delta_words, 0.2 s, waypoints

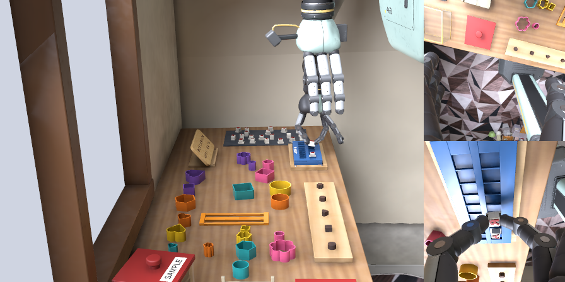R 286 664 1848, -6 98 -20, 100 4 -8, 11, tips 0 -15 145, 23 94 137, 0 13 146, -23 87 141. L 183 317 1126, 0 100 0, -8 0 100, 126, tips 0 76 145, 23 -74 147, 0 -74 147, -23 -74 147. Base. Camera 726, -2 33 94, 100 5 0

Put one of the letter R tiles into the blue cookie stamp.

R left 1 down 10 tipright 1 close 11t500503499i500500500m500495498r500500500 L right 0 tipaway 0 B500500500
